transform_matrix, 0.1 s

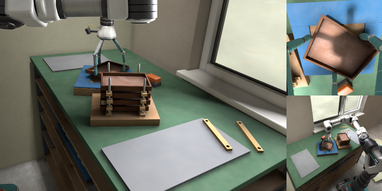R 354 -501 885, 0 1 -100, 79 -61 0, 144, tips 0 -73 200, 70 41 200, -70 42 200. Base. Camera -738 -484 1290, 88 -17 -44, -15 -99 8
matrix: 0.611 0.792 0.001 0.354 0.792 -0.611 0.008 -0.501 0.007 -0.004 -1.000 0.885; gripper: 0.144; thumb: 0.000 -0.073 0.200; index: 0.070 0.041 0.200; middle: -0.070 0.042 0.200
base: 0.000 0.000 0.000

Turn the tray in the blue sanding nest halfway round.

matrix: 0.434 0.901 -0.003 0.351 0.901 -0.434 0.000 -0.501 -0.002 -0.003 -1.000 0.885; gripper: 0.128; thumb: 0.000 -0.069 0.201; index: 0.046 0.035 0.202; middle: -0.046 0.036 0.203
